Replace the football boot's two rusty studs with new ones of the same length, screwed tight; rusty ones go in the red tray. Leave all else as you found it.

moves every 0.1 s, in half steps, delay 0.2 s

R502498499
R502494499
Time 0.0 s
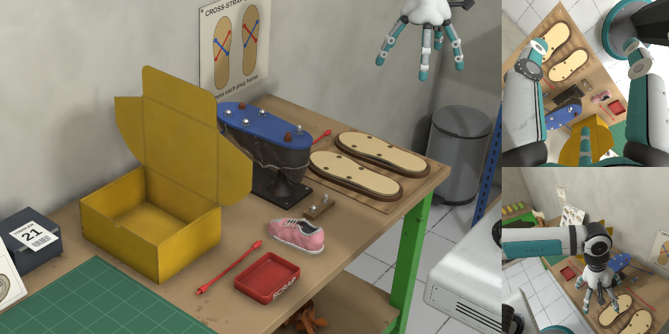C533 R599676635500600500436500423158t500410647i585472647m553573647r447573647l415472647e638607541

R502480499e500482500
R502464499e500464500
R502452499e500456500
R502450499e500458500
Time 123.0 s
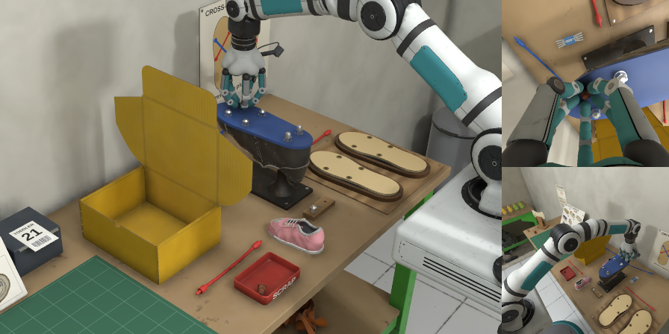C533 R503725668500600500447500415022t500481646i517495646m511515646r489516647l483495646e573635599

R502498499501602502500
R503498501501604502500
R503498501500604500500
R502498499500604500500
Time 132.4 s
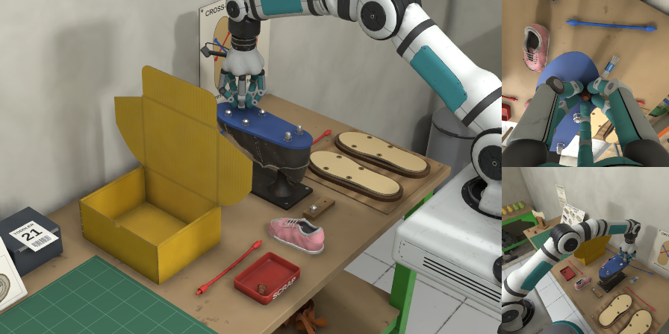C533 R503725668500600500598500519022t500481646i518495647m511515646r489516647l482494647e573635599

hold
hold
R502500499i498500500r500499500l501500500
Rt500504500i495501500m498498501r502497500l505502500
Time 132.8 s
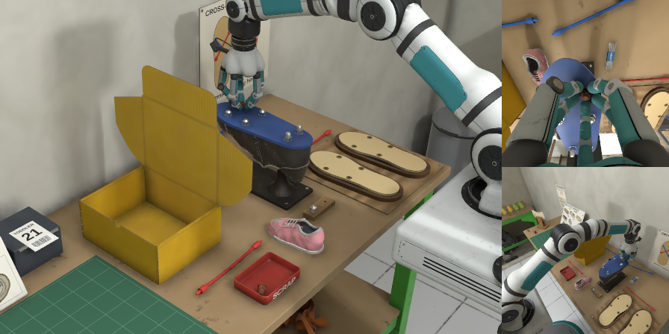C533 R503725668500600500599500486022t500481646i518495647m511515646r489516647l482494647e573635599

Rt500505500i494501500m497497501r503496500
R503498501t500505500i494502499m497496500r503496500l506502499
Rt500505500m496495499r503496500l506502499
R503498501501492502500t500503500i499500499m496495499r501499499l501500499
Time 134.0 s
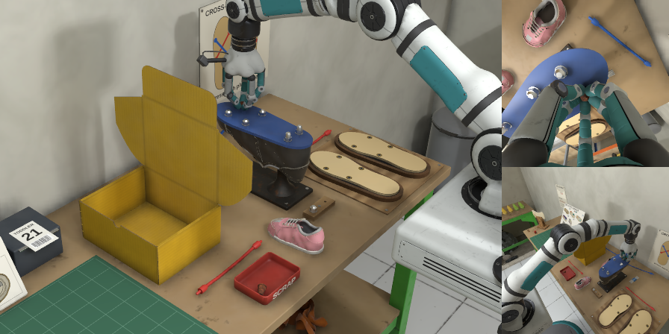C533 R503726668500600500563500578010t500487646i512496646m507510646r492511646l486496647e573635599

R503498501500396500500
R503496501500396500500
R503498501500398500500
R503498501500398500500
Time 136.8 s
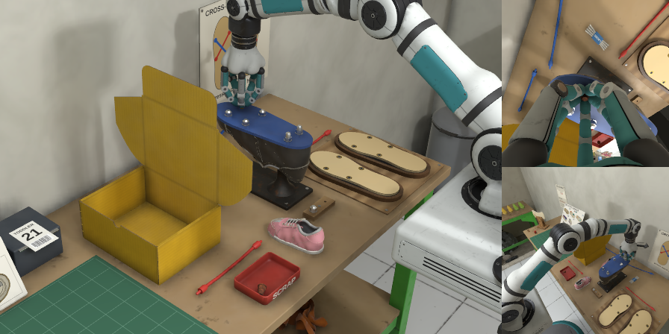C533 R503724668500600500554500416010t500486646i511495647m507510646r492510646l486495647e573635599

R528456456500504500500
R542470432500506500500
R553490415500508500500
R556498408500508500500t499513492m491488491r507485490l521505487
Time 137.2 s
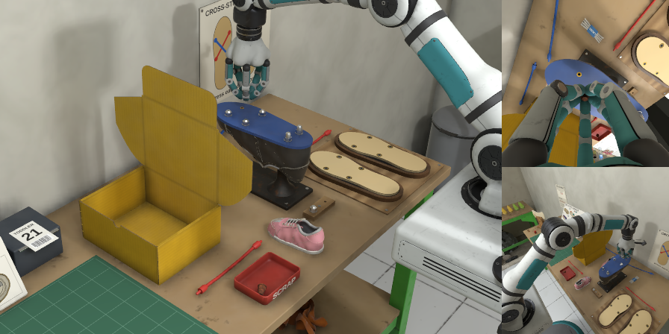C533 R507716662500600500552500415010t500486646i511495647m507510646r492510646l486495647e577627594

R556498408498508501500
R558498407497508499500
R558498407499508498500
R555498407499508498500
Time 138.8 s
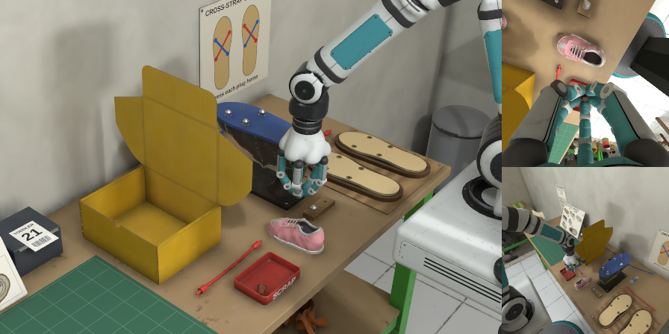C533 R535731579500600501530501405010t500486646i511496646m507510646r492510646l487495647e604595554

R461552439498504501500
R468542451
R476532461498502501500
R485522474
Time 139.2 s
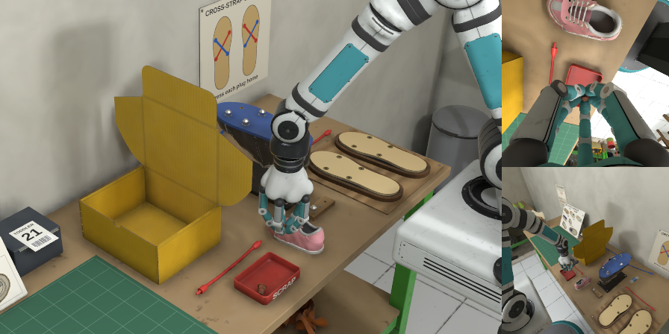C533 R526743564501600500527500404010t500486646i511496646m507510646r492510646l487495647e590600552

R491514484501502502500
R498504492
R501500497498500501500
hold
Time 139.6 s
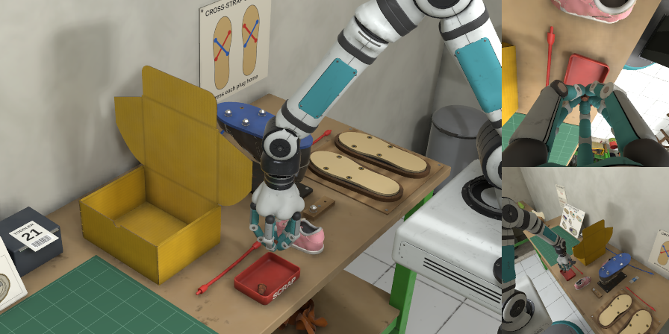C533 R522748559500600501526501403010t500486646i511496646m507510646r492510646l487495647e583603551

R503498501
R503500501t499513492i483504490m493489492
R503508501
R503522501
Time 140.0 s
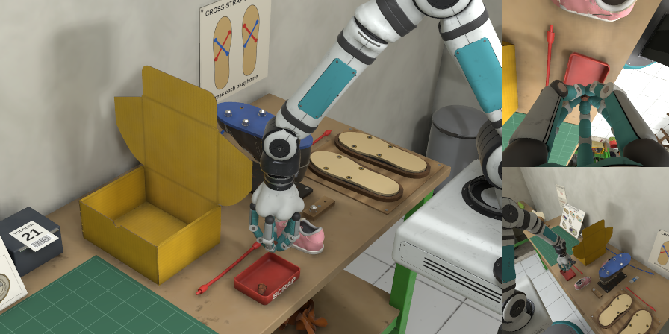C533 R522748558500600500526500403010t500486646i511496646m507510646r492510646l487495647e583603551

R503542501
R503558501
R503558501
R503548501
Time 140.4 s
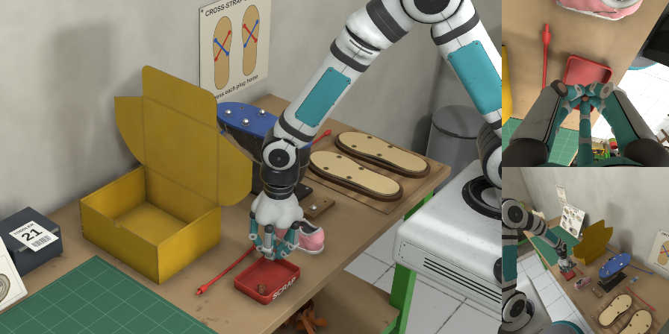C533 R522755559500600500526500403010t500486646i512496647m507510646r492510646l487495647e579606551

R503534501
R502520499
R502508499
hold
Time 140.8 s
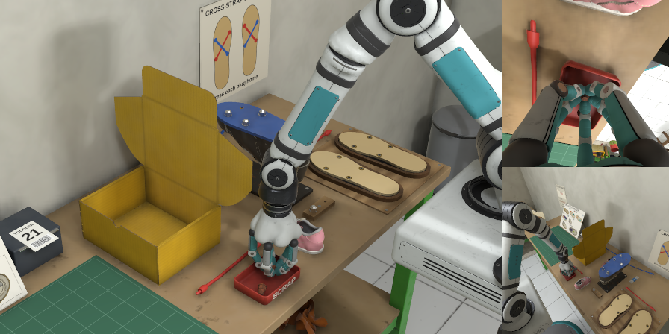C533 R522765559500600500526500403010t500486646i512496647m507510646r492510646l487495647e571612552

hold
Rt499510495i487503493m495492495r505488493l517504491
Rt500503498i496501498m498497498r502496498l506502497
Rt500499500i501500500m500501500r500501500l499500500
hold
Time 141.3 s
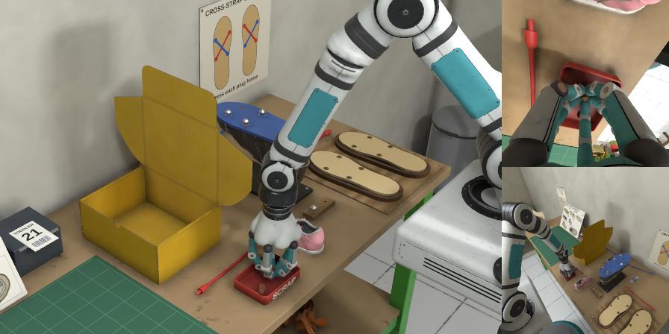C533 R522766559500600500526500403010t500486646i512495647m507510646r492510646l486495647e570613553

Rm500501499r499500499
Rt500500499i501500499m501500499r499500499l500500499
Rt500497499i503499499m502502499r498502499l498499499
Rm502502500r498502500l497499499
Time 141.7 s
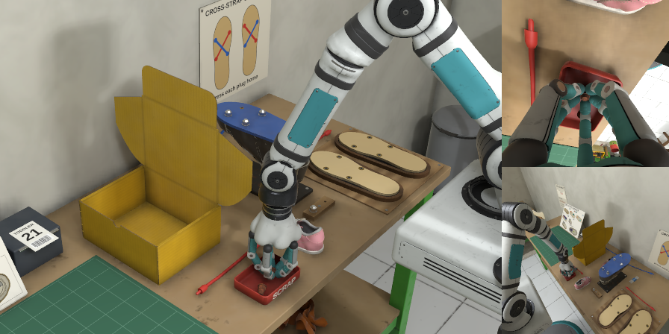C533 R522766559500600500526500403014t500484646i513495647m508512646r491512646l484495647e570613553

hold
Rt500499501i503499501m501502501r499502501
Rm501502501
hold
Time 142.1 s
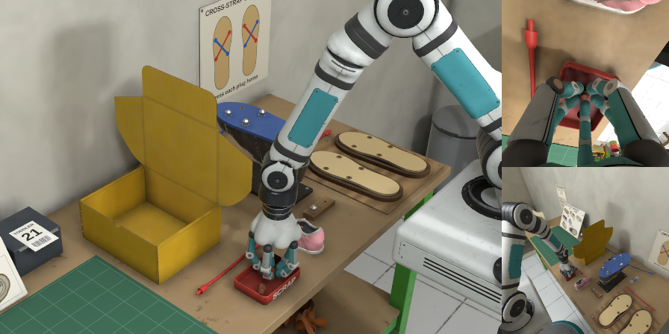C533 R522766559500600500526500403020t500481646i517494646m510514646r489514646l482494646e570613553

Ri501500500
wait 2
R503486501t500498500i502500500m502502500r499502500l498500500
R505470502
R513448507500502500500
R521432513500504500500
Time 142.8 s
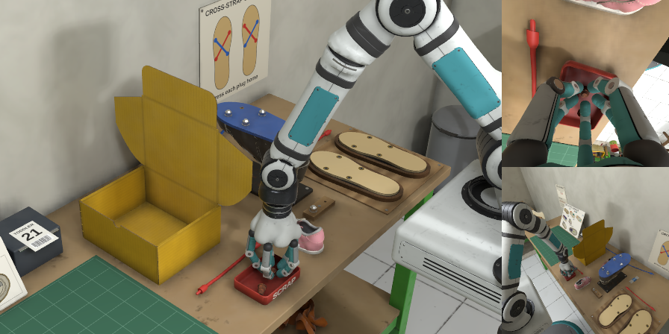C533 R522764559500600500526500403023t500480646i519494647m511516647r489516647l481494646e570612552

R541426527501506502500
R560430544501510502500
R569438557501512502500
R570450566501514502500
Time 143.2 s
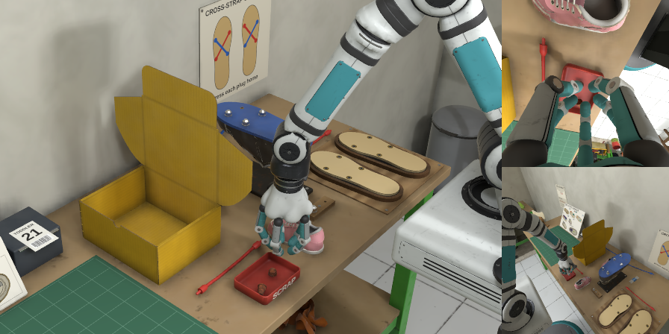C533 R528750563499600500523500403026t500479647i520494647m513517647r488517647l480494646e583604552

R567468577501516502500
R562484585503516501500
R557500592503516501500
R550512596503516501500
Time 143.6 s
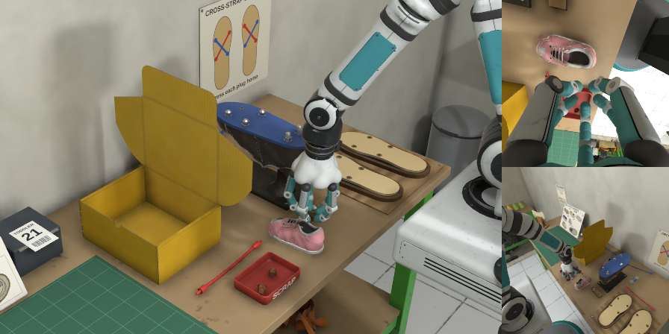C533 R543740579497600501511501401026t500479647i520494647m513517647r488517647l480494646e600596555

R535530595503514501500
R518546593503512501500
R500554585503510501500
R485552575504506500500
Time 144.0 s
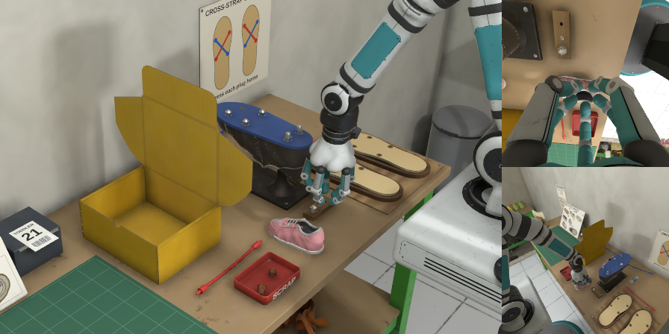C533 R552745599496600502500502400026t500479647i520494647m513517647r488517647l480494646e602597562

R480550557
R482548538502502499500
R490544519
R498538508501500502500
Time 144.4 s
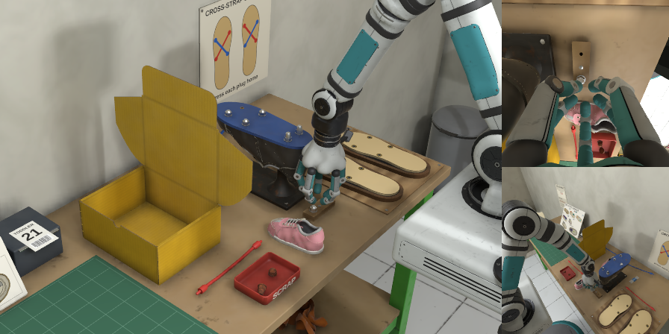C533 R548756614496600503496503400026t500479647i520494647m513517647r488517647l480494646e592605576

R501530502
R501518502
R502508499
hold
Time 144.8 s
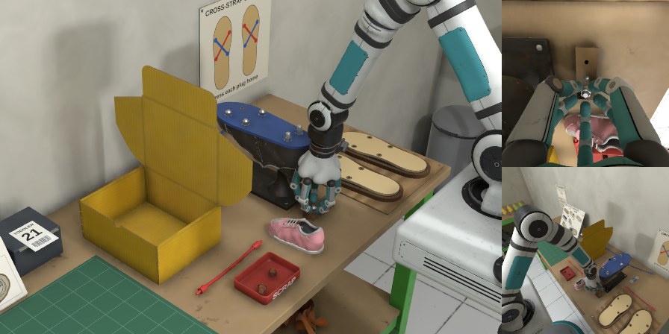C533 R547764615496600503496503400026t500479647i520494647m513517647r488517647l480494646e586611582

hold
hold
R501500502t500503500i496501500m498497500r502497500l503501500
Rt500505500i495501500m497496500r503496500l504501500
R502502499t500505500i495501500m497496500r503496500l504501500
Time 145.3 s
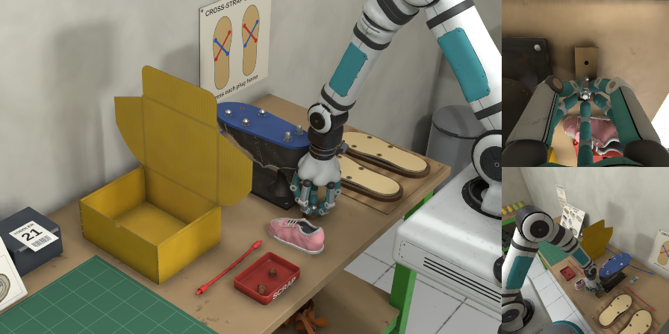C533 R547765615496600504496503400026t500479647i520494647m513517647r488517647l480494646e585612582

Rt500505500i495502500m497496500r503496500l505501500
Rt500505500i495502500m497496500r503496500l505501500
Rt500505500i495502500m497496500r503495500l505501500
Rt500500499i500500499m499500500r500499500l505502500
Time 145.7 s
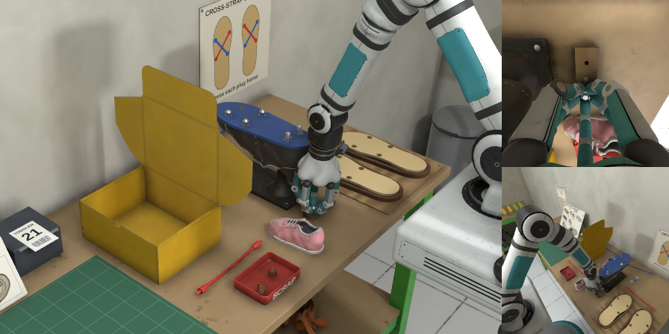C533 R547765615496600504496503400014t500485647i514495647m509512647r491513647l485495647e585612582

Rt500505497i493503496m495494496r505493495l506502496
Rt500510494i486505491m491489491r509488490l513504491
R503502501t500514492i480507488m488484488r512483487l517506488
R503500501r511484488
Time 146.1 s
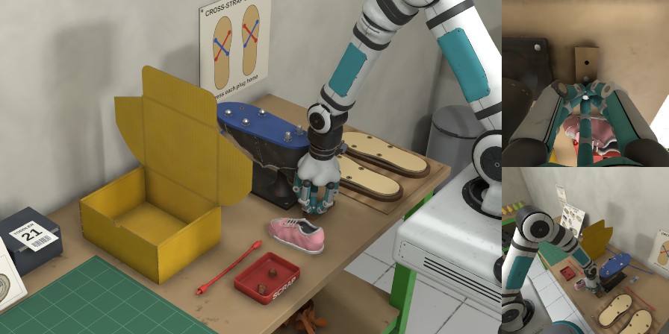C533 R547765615496600503496503400012t500486647i513496647m509511647r492511647l487495647e585612582

R503488501i482506489
R503472498m489486489
R508450491
R514430480
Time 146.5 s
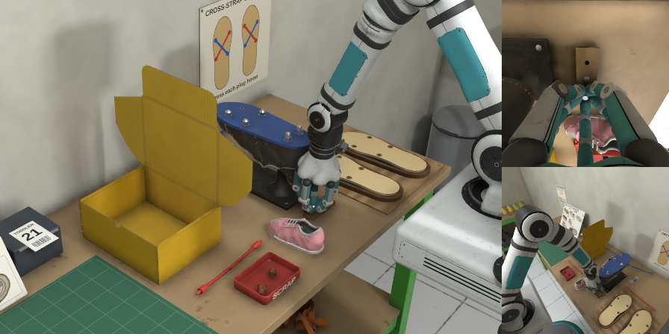C533 R547764615496600504496503400010t500487646i512496647m508510646r492511647l488495646e585611582

R518412476500496500500
R518402476499492498500
R513396483499486498500
R506394494499480498500
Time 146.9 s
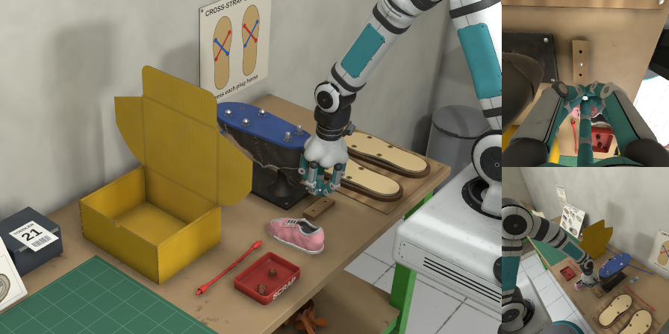C533 R550747611496600504498504400010t500487646i512496647m508510646r492511647l488495646e595602573

R499394503498478497500
R493398511498478497500
R474416535498476497500l516507489
R454440561498476497500
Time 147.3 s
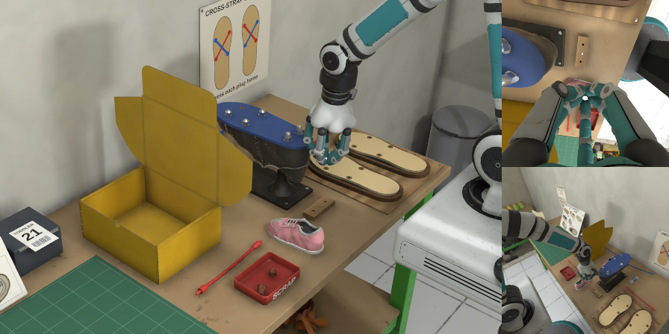C533 R550724610497600503513503401010t500487646i512496647m508510646r492511647l488495646e610594560

R440472577498480497500
R434492583499484498500
R434500583500486500500
R434500583500486500500
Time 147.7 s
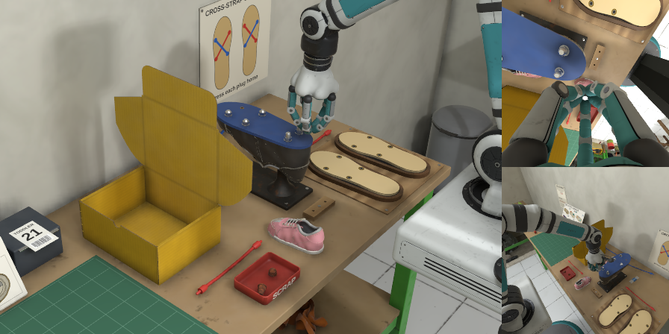C533 R540713624499600501529502404010t500487646i512496647m508510646r492511647l488495646e607596563

R436500582500486500500
R436500582500486500500
R436500582500486500500
R436500582500486500500
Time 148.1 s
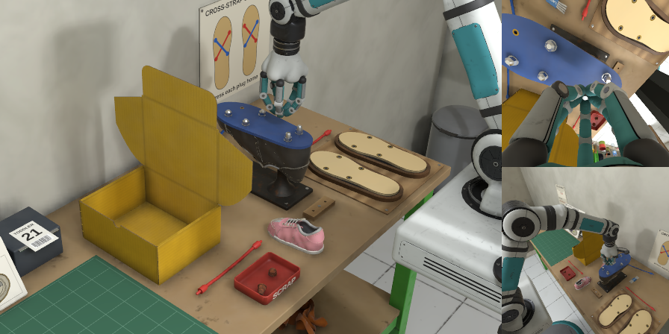C533 R524714642499600500539500408010t500487646i512496647m508510646r492511647l488495646e593605577

R440500577501486502500
R444500571501486502500
R453506559503490501500i482506488r512484488l515508489
R465516547503492501500
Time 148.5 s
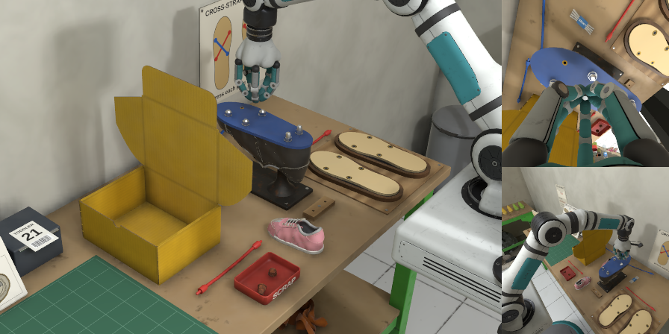C533 R510714660500600499549500413010t500487646i512496647m508510646r492511647l488495646e581619590

R479526528
R493532511500498500500
R501526502
R503518501501500502500
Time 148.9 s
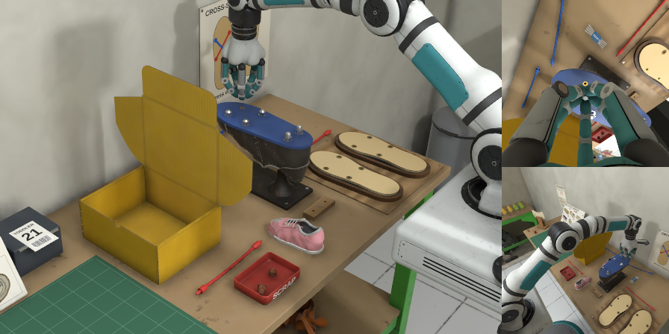C533 R503719668500600500553500415010t500487646i512496646m508510646r492511647l487496646e574633598

hold
hold
hold
R503502498
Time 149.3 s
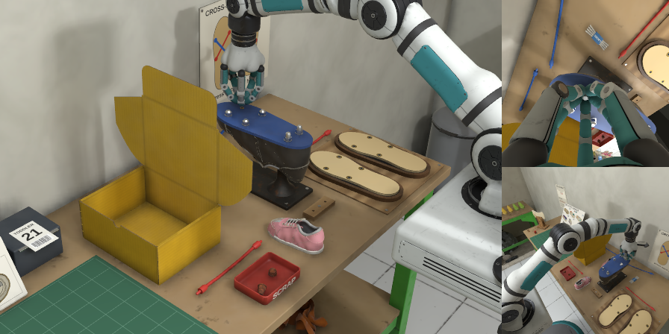C533 R503723669500600500554500416010t500487646i512496646m508510646r492511647l487496646e573635599

R503506498
R503506498
R502506499
R502506499
R502504499
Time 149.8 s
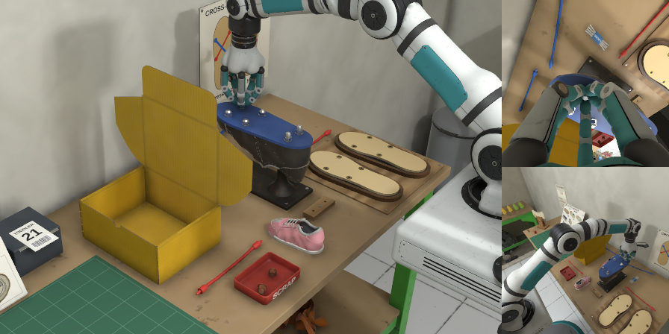C533 R503724668500600500554500416010t500487646i512496646m508510646r492511647l487496646e573635599

R502502499
R502502499r511483488l514507491
hold
hold
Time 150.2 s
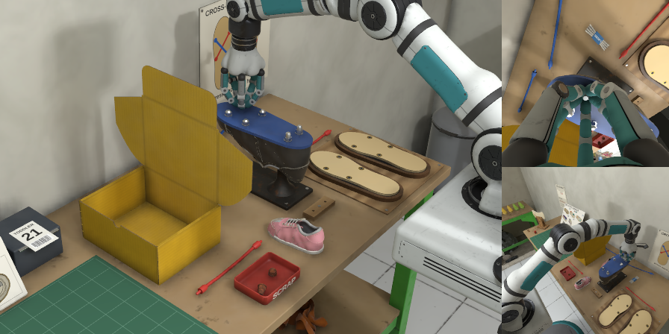C533 R503725668500600500553500416010t500488646i512496646m508510646r492512647l488496645e573635599

R502502499500544500500
R502502499500588500500
R502502499500602500500
R502502499500604500500m487486488
R502502499500604500500
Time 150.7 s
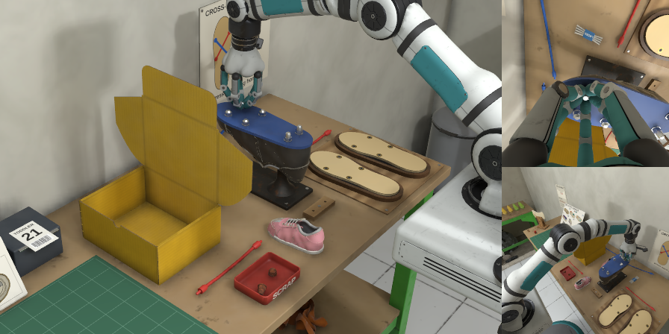C533 R503725668500600500514500401010t500488646i512496646m509510646r492512647l488496645e573635599

R502502499500604500500
R502502499500606500500
R502502499500606500500
R502502499500604500500
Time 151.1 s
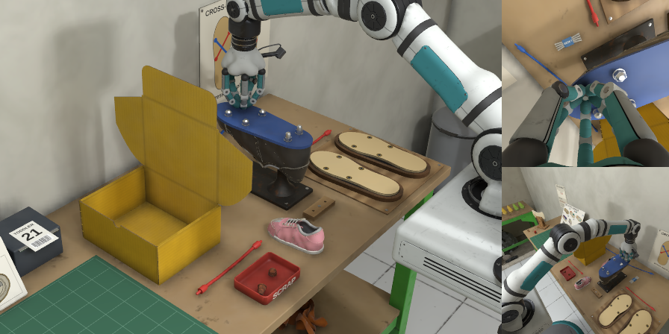C533 R503725668500600500440500420010t500488646i512496646m509510646r492511647l488496645e573635599

R502502499500604500500
R502502499500604500500i483508488m486487488
R502502499500604500500
R502502499499606503500
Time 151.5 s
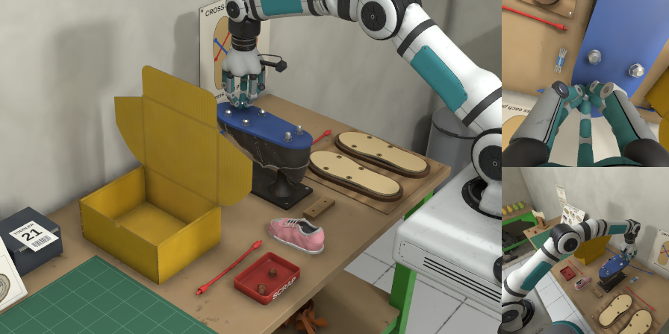C533 R503725668500600500401501486010t500488646i512496646m508510646r492511647l488496645e573635599

R502502499499606503500
R503500501500604500500
R503500501500604500500
R503500501500604500500
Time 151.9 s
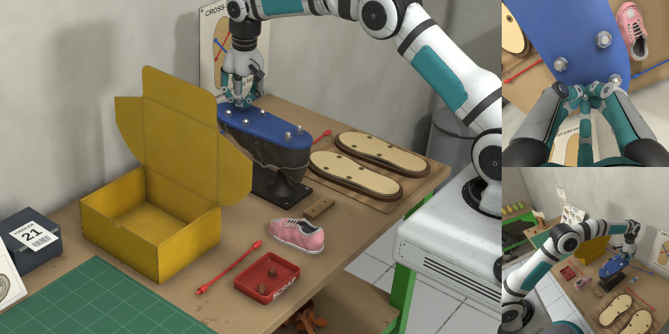C533 R503725668500600500421500561010t500488646i512496646m508510646r492511647l487496646e573635599

R503498501498604501500
R503498501498604501500
R503498501500604500500
R503496501500604500500
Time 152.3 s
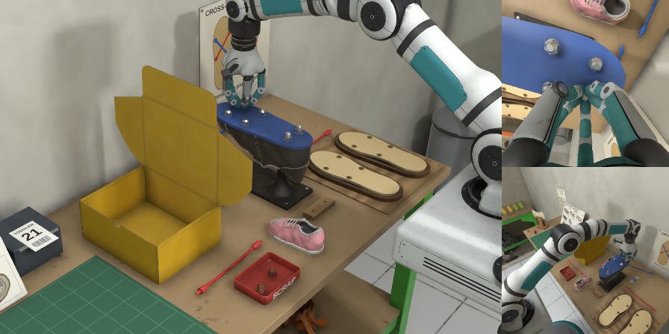C533 R503725668500600500488500599010t500488646i512496646m508510646r492511647l487496646e573635599

R503496501501604502500
R503496501501604502500t500511494r512482487l514507492
R503494501500602500500
R503494498500602500500
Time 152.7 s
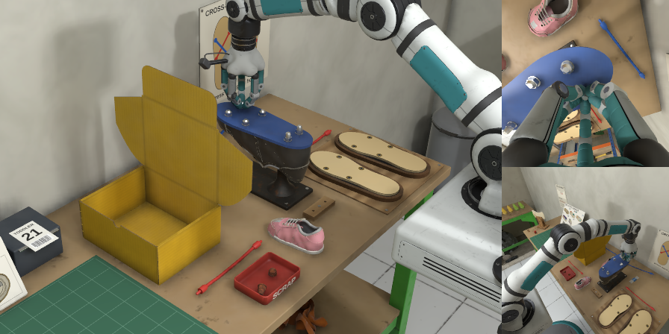C533 R503725668500600500562500578010t500488646i512496646m508510646r492511647l487496646e573635599

R503494498501604502500
R503492498501602502500
R503492498500572500500
R502492499500530500500
